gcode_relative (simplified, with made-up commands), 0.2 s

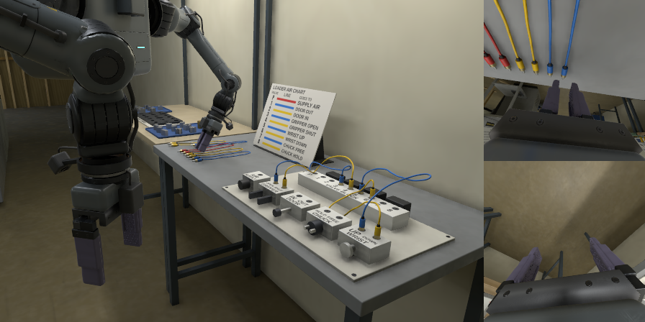R 261 -383 157, 0 0 -100, 0 100 0, 94. L 65 552 59, -37 -33 -87, 67 -74 0, 22. Base. Camera 549 -805 456, -21 93 -30, 97 23 1

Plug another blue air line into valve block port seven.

T2 G91 G1 X-2.2 Y1.1 Z-1.6 A-0.2 B0.0 C0.3 S21.7
